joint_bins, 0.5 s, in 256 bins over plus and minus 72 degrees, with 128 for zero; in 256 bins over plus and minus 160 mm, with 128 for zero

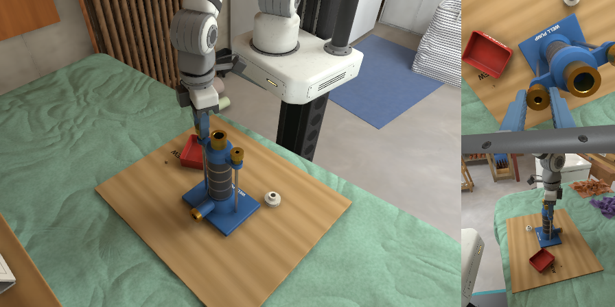R joints -28 28 108 0 45 -137, 508 234 1036, 0 0 -100, 26 97 0, 28. Torso joints 591. Camera 814 734 1538, -43 -56 -71, -79 61 0

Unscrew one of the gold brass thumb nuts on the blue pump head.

128 128 128 128 128 116 99 128
